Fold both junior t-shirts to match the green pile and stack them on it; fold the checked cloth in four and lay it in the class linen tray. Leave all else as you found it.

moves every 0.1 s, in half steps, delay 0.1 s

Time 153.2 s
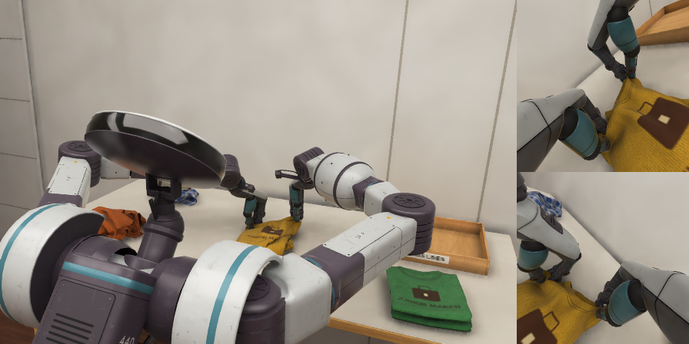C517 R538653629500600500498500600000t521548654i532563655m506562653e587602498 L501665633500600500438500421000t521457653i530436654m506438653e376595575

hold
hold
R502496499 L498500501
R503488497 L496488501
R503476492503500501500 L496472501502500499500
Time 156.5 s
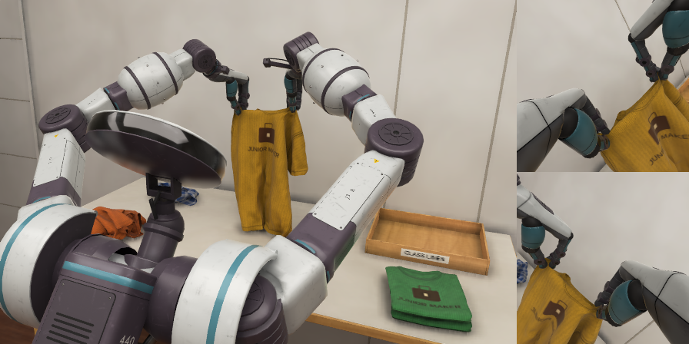C517 R531556634503595530509470595000t521548654i532563655m506562653e574560497 L487563654518596523440529425000t521455653i529436655m506440654e373569568

R500432528508502499500 L499434524507500495500
R501436530 L498436527507500497500
R504440531506500498500 L500440528506498498500
R502448527506500498500 L501448523505498496500
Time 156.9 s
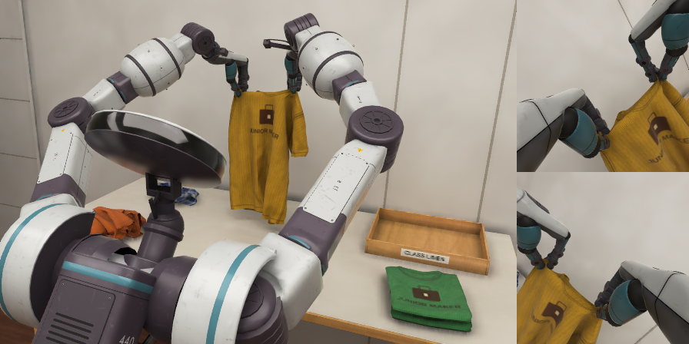C517 R531542640503594533510467594000t521549654i532563655m506561653e564555502 L487549660521594526441534426000t521455653i529436655m506440654e380564568

R504458522506502500500 L501460519e524482495
R502468516506502500500 L502470514504500499500e517482493
R500478511504500499500 L501476508
R502488506 L500488504
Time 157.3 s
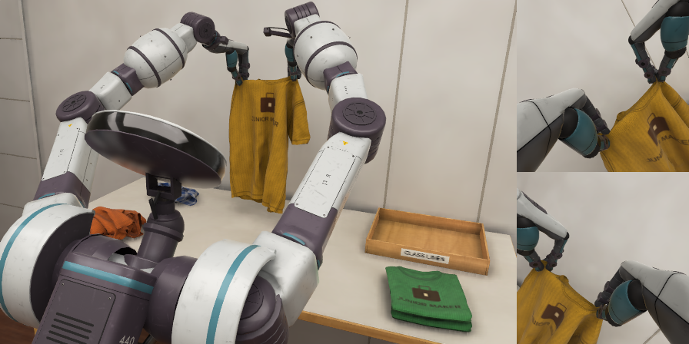C517 R531534645503593536510463592000t521549654i532563655m506561653e555551505 L488541664523593528442536427000t521455653i529436655m506440654e386560567

hold
hold
hold
hold
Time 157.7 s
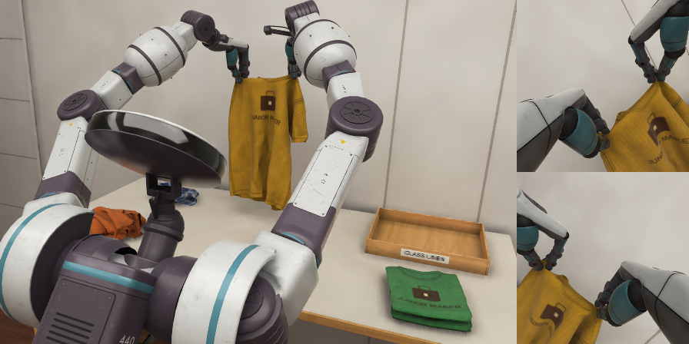C517 R531533645504593537510463592000t521549654i532563655m506561653e554550506 L488540664522593529442536427000t521455653i529436655m506440654e387559567

hold
hold
hold
hold
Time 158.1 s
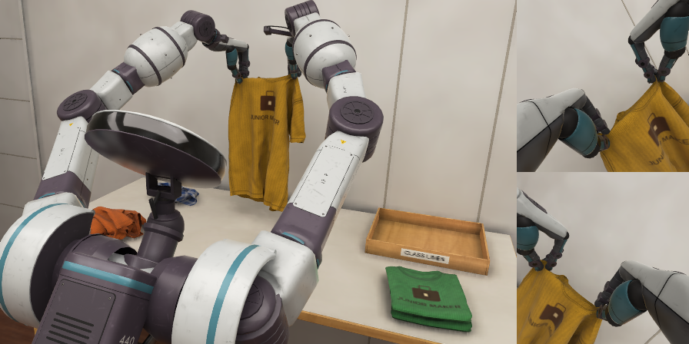C517 R531533645504593537510463592000t521549654i532563655m506561653e554550506 L488540664522593529442536427000t521455653i529436655m506440654e387559567

hold
hold
hold
hold
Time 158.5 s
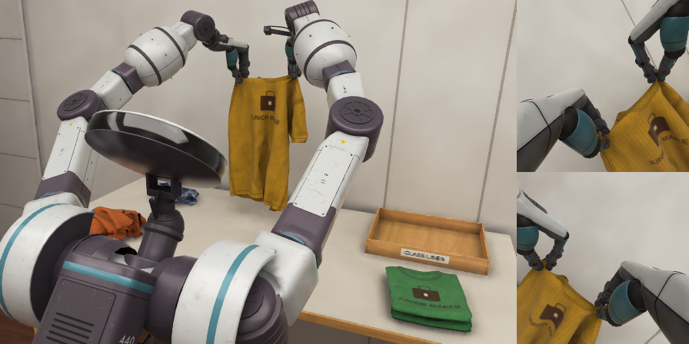C517 R531533645504593537510463592000t521549654i532563655m506561653e554551506 L488540664522593529442536427000t521455653i529436655m506440654e387559567

hold
hold
hold
hold
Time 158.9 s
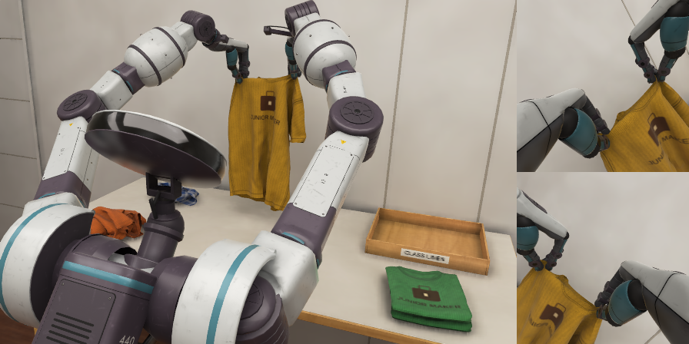C517 R531533645504593537510463592000t521549654i532563655m506561653e554551506 L488540664522593529442536427000t521455653i529436655m506440654e387559567

hold
hold
hold
hold
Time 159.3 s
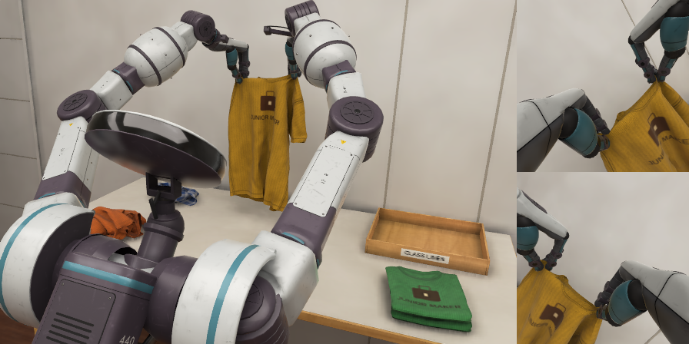C517 R531533645504593537510463592000t521549654i532563655m506561653e554551506 L488540664522593529442536427000t521455653i529436655m506440654e387559567

hold
hold
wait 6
R510498504502500499500 L509498507504500499500
R522496513506502498500 L520496513505500496500
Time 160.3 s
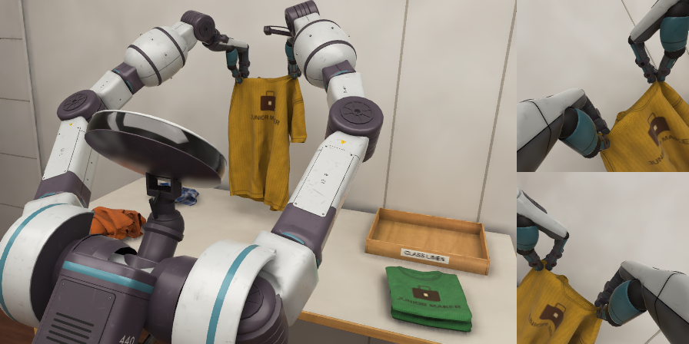C517 R531533645504593537510463592000t521549654i532563655m506561653e554551506 L488540664522593529442536427000t521455653i529436655m506440654e387559567

R532496521508502499500 L532496521507500495500
R539498527511502500500e503506501 L541496527509500494500
R542498530513502499500 L542498530510500492500
R542498530512502497500 L542500530511500491500
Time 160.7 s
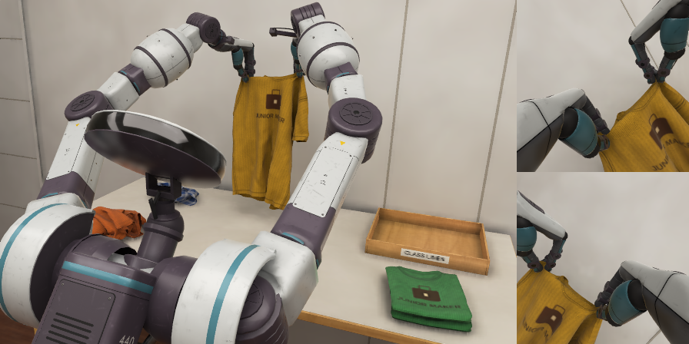C517 R537532650505591542511458590000t521549654i532563655m506561653e554552506 L494539669526591533444542429000t521455653i529436655m506440654e393559568

R539500532514502497500 L537500533511500491500
R537500533514502498500 L537500533511500491500
R539502532514504498500 L536500535511498491500e529506501
R538502534514504498500 L538504534511498491500
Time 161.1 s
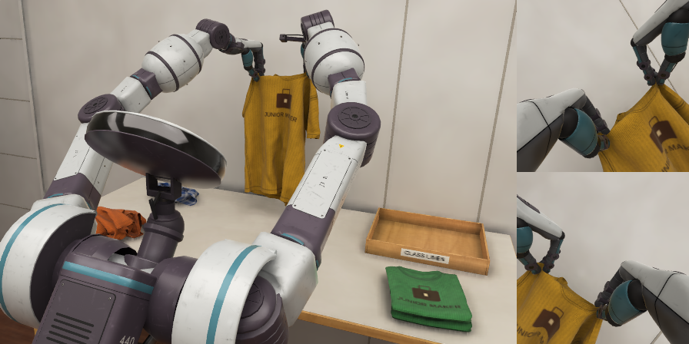C517 R546532657507586550511450586000t521549654i532563655m506561653e553554509 L503538676531586540446550432000t521455653i529436655m506439654e400562569

R538504536514504497500 L534504536513500490500
R535506538516502496500 L535508538513500490500
R531510539516502498500 L531510539513500490500
R532512537516504498500 L530512537511500491500
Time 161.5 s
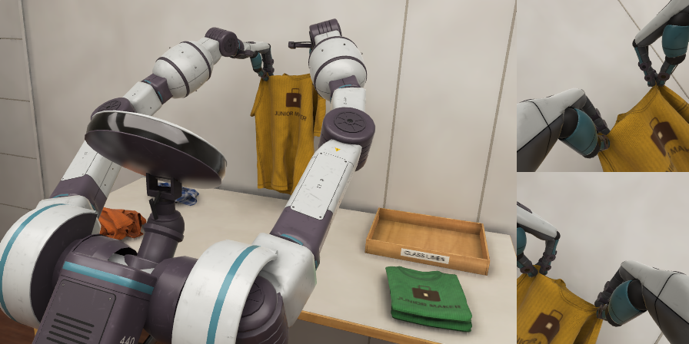C517 R554532665509581558512441580000t521549654i532563655m506561653e551558512 L511539684537580547450559437000t521455653i529436655m506439654e408564570

R527510530514504497500 L523510532510500492500
R518506523509502496500 L518506523508500493500
R509502511 L507504512
hold
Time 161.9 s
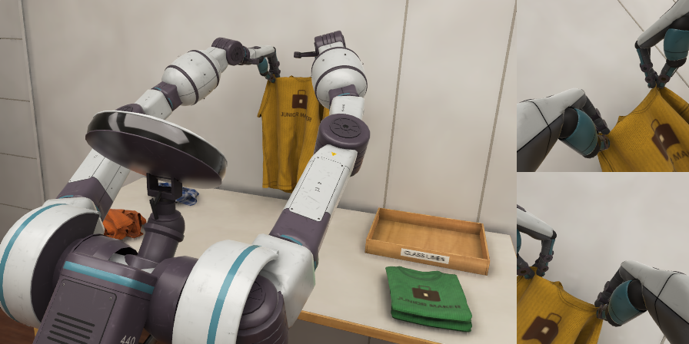C517 R560534672512575565513434574000t521549654i532563655m506561653e549562515 L517541692541575552453566441000t521455653i529436655m506439654e415568571

hold
hold
hold
hold
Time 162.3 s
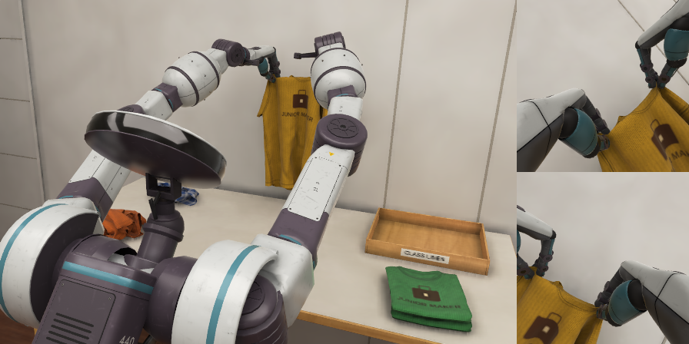C517 R560534673512574566513433573000t521549654i532563655m506561653e548562515 L516541692542574552454567442000t521455653i529436655m506439654e415568571

hold
hold
hold
R499506496e515498490 L499506498
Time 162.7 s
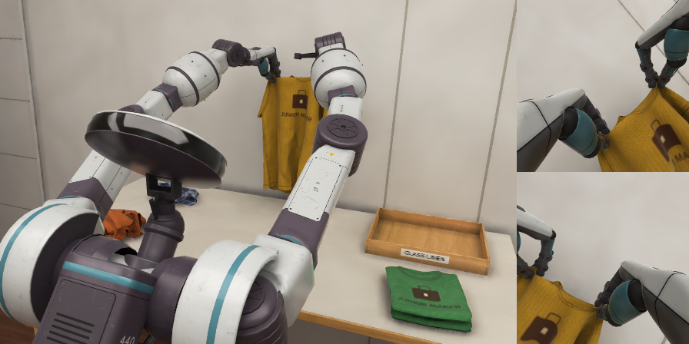C517 R560534673512574566513433573000t521549654i532563655m506561653e548562515 L517541692541574552454567442000t521455653i529436655m506439654e415568571

R498516494499500503500 L498516494
R498526490 L497526493499498503500e474506506
R495534487496498501500 L494534490497498503500e468506506
R493540483494498500500 L493540483495500504500e462510507
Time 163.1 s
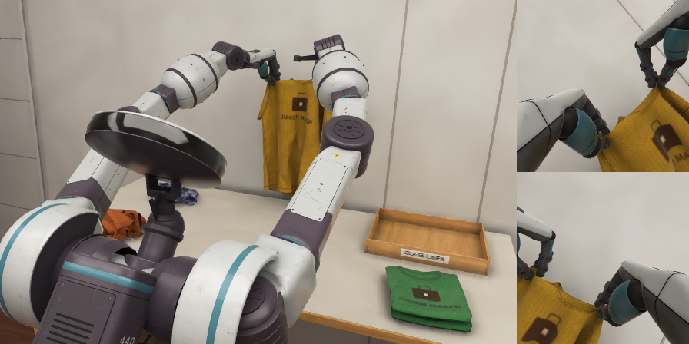C517 R559537671512575565514434574000t521549654i532563655m506561653e553563513 L516544691541575553454566441000t521455653i529436655m506439654e412570572

R491544478494498502500 L490544480495500504500e455514505
R486548471493498503500 L488548475493500505500
R486550465490498502500 L485552469491502506500
R481548458490496502500 L482550460491502506500
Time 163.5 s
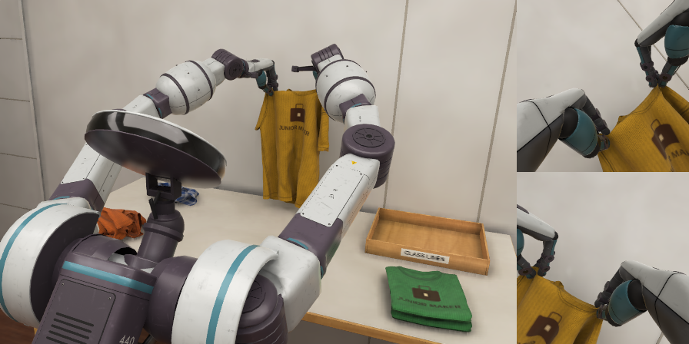C517 R557547667510578562513437576000t521549654i532563655m506561653e564566508 L514554687538578550452563439000t521455653i529436655m506439654e402572573

R479546453490496502500 L478546455491502506500
R477542447488496503500e547506462 L475540450491502506500e442506495
R474540441488496503500e543500461 L475538443490502506500
R474538440488498503500 L472538442490502508500
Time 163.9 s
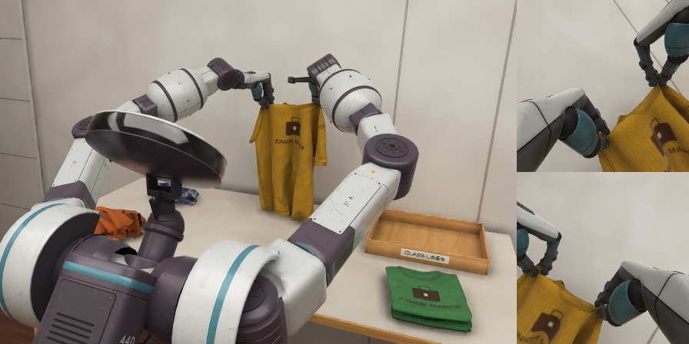C517 R553558657508582557512442581000t521549654i532563655m506561653e575569501 L510565677535582546449558436000t521455653i529436655m506439654e390575573

R474538441488498503500 L473540444490502508500
R476542445488496503500 L474542446491502506500
R477546447490496502500e532508468 L475544448491502506500e449510492
R477546447490496502500e530506468 L475544450491502506500e453508491
